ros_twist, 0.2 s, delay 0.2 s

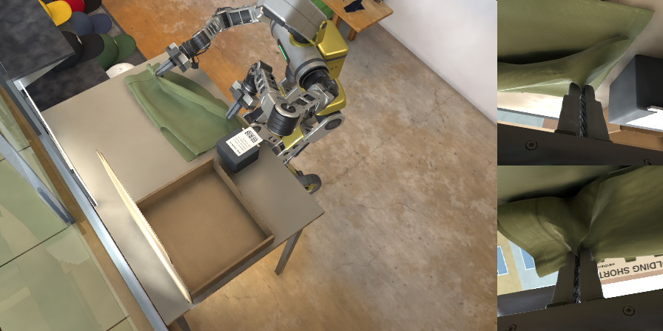R 569 -140 84, 91 26 -31, -27 96 0, 3. L 365 132 75, 61 18 -77, -27 96 1, 3. Base. Camera 678 1009 1403, -20 -43 -88, -94 34 5

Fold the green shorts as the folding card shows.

right_twist: {linear: {x: 0.055, y: 0.014, z: 0.018}, angular: {x: -0.03, y: -0.02, z: 0.02}}
right_gripper: {position: 0.000}
left_twist: {linear: {x: 0.077, y: 0.025, z: 0.039}, angular: {x: -0.04, y: 0.01, z: 0.00}}
left_gripper: {position: 0.001}
cmd_vel: {linear: {x: 0.000, y: 0.000}, angular: {z: 0.00}}
